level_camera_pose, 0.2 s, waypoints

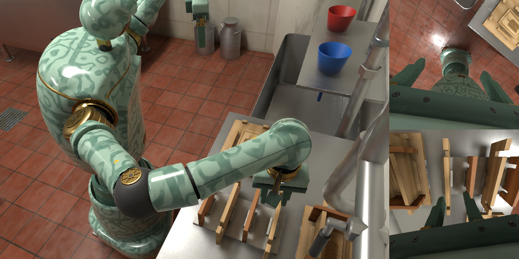R 152 621 362, 0 100 1, -98 0 17, 36. L -3 459 873, 0 100 0, -2 0 -100, 110. Base. Camera 758, -4 72 70, 100 6 0
R538655340500600501402500517036 L499615468500600500498500400110 B500500500

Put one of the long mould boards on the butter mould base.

R541659337500600501405500532036
